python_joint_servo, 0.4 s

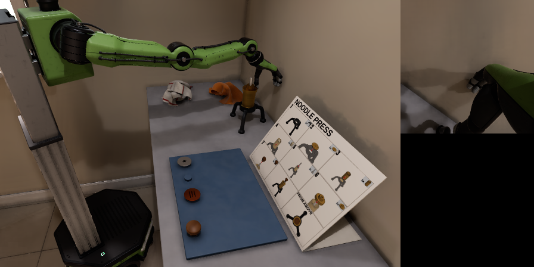R joints 71 16 25 -55 8, 781 -371 188, 8 -3 -100, 93 -36 8, 74, tips 14 6 124, 21 96 125, 4 94 125, -13 96 122. Torso joints 745. Base. Camera -132 -1071 701, 50 65 -58, 80 -61 0
arm.servo_j([1.242, 0.285, 0.430, -0.958, 0.134])
arm.gripper.move(0.074)
arm.move_thumb(0.014, 0.006, 0.124)
arm.move_index(0.021, 0.096, 0.125)
arm.move_middle(0.004, 0.094, 0.125)
arm.move_ring(-0.013, 0.096, 0.122)
torso.move(0.745)
base.move(0.000, 0.000, 0.000)

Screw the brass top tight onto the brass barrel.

arm.servo_j([1.135, 0.335, 0.637, -1.074, 0.204])
arm.gripper.move(0.084)
arm.move_thumb(0.009, -0.003, 0.123)
arm.move_middle(0.004, 0.097, 0.125)
arm.move_ring(-0.013, 0.097, 0.122)
base.move(0.000, 0.000, -0.001)
